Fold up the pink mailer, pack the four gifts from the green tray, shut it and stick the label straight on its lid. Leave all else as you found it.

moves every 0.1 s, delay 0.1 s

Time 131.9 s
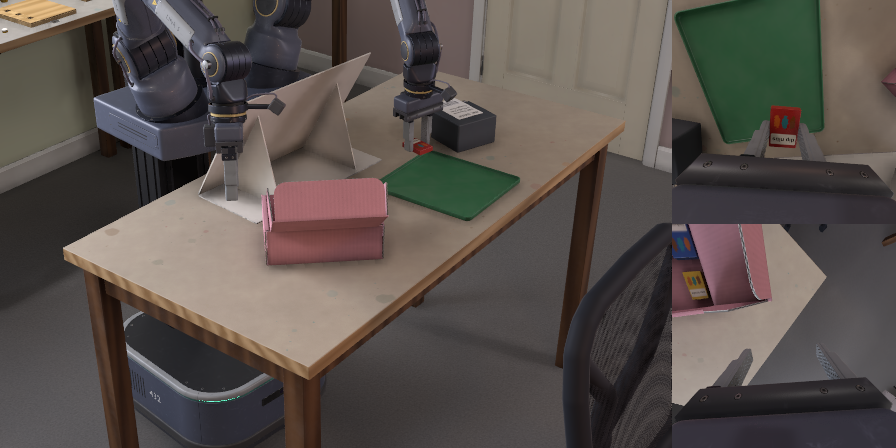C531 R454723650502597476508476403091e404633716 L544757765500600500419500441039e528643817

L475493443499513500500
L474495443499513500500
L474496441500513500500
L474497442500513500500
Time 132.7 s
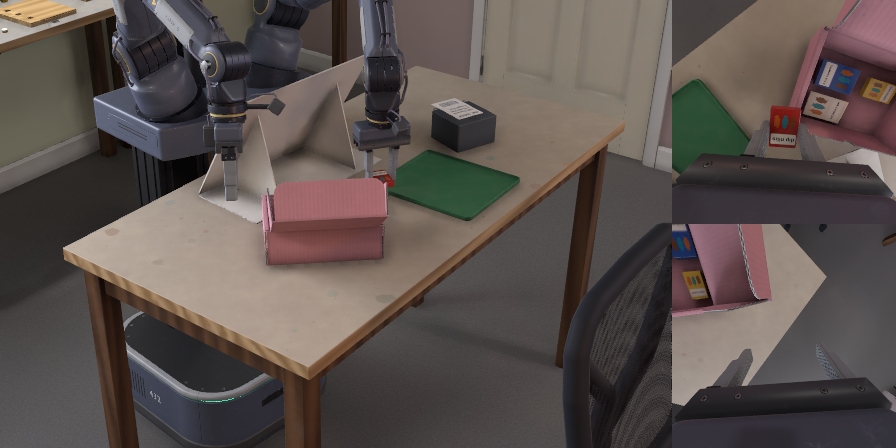C531 R454723650502597476508476403091e404633716 L519755719500600500403500474039e516658786

L440501484500513500500e477503481
L438501492499508500500e476498484
L437501495499504500500e473497485
L446501497
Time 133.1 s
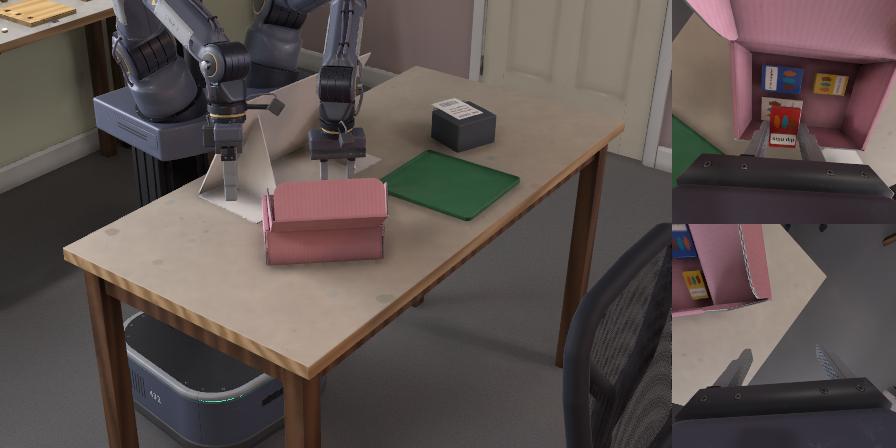C531 R454723650502597476508476403091e404633716 L492756712500600500401500489039e505657779

L457501498
L475500499
L488499500
L496499501
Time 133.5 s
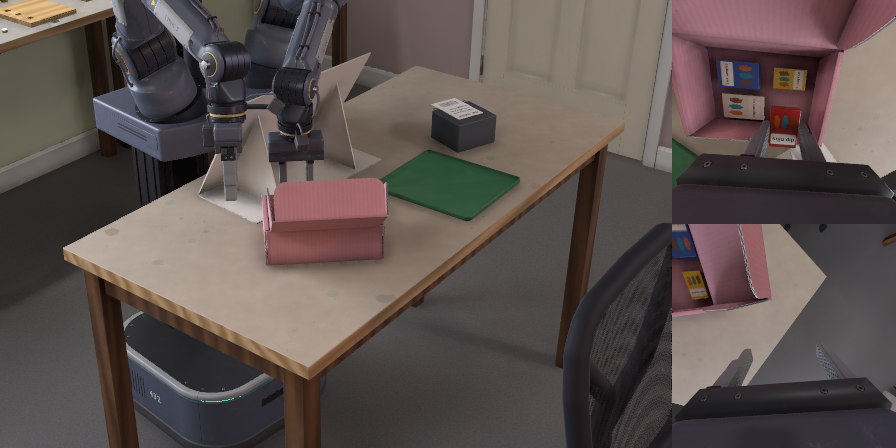C531 R454723650502597476508476403091e404634716 L480756711500600500401500489039e499657776

hold
hold
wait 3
L502499502
hold
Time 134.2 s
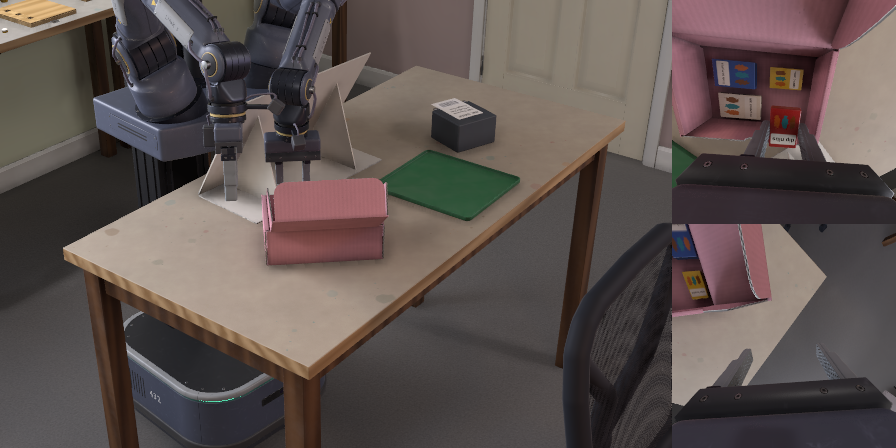C531 R454723650502597476508476403091e404634716 L479756711500600500401500489039e499657776

hold
hold
L500518502
L500537502
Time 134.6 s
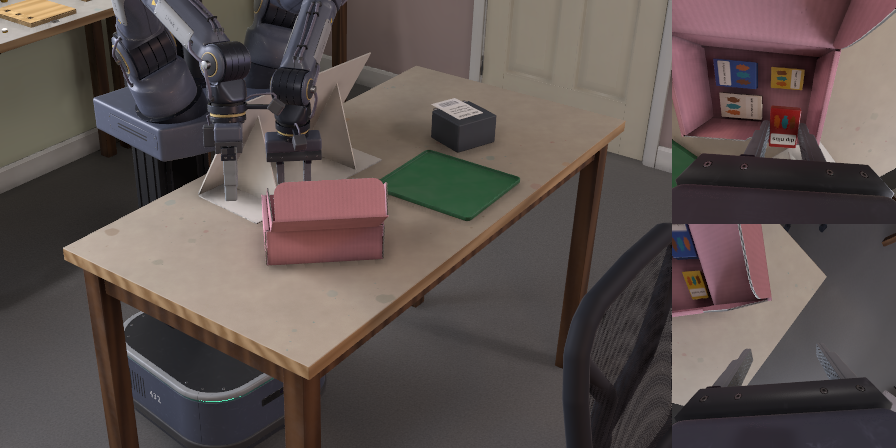C531 R454723650502597476508476403091e404633716 L479756711500600500401500489039e499658775

L500546502
L500540501
L500533501
L500523501
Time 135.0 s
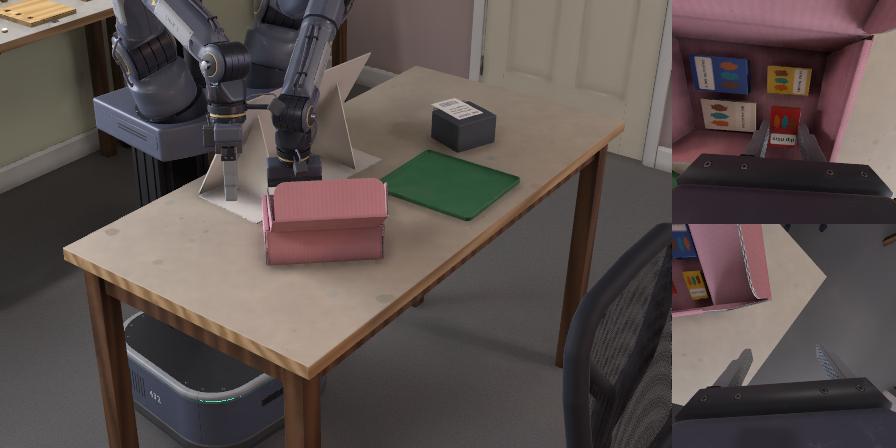C531 R454723650502597476508476403091e404634716 L479774712500600500401500489039e498668770

L500514501
L500508501500500500511
L500503501
hold
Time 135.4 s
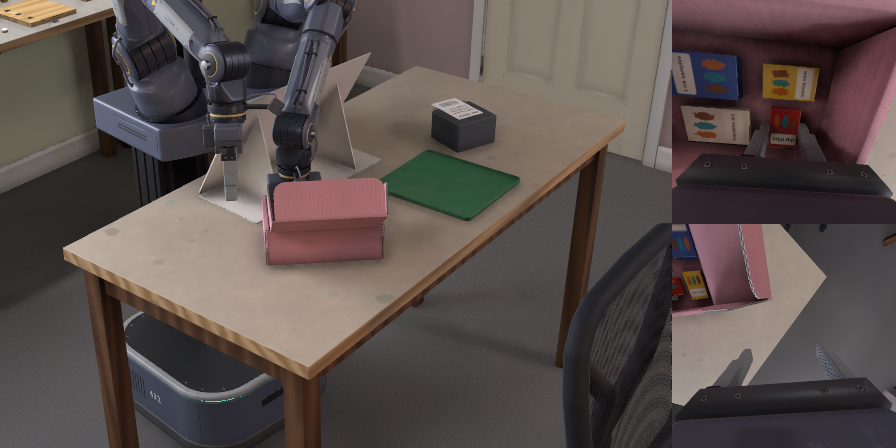C531 R454723650502597476508476403091e404633717 L480780711500600500401500489039e498671769

hold
hold
hold
L500480502
L500461502e504477511
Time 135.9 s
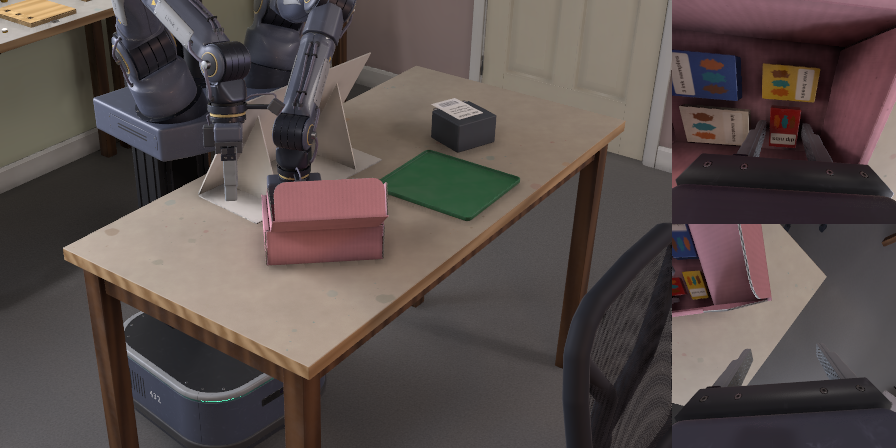C531 R454723650502597476508476403091e404634716 L480780712500600501401500489050e498669769

L500451501e504472514
L501453502e504475514
L508456504e506476516
L518461508e512479519
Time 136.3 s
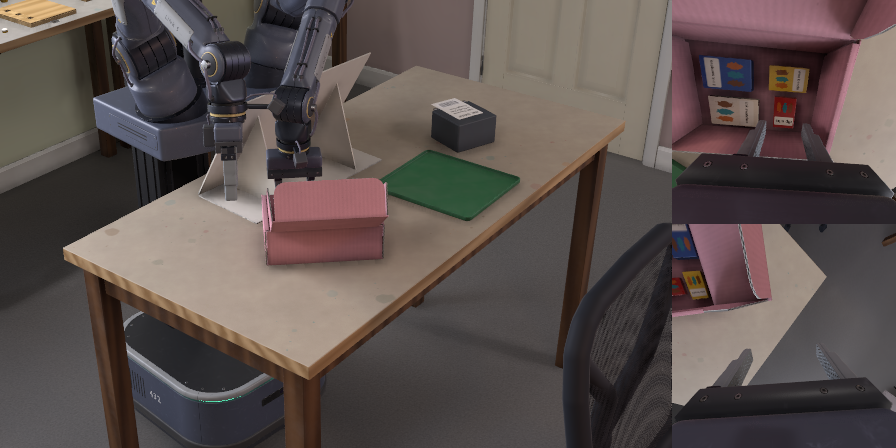C531 R454723650502597476508476403091e404633716 L480761712500600500401500489050e500658776

L529475514500500502500
R504498504 L537489517499500504540
R521495516 L543498519499500506540
R539491531 L543501519499500506540
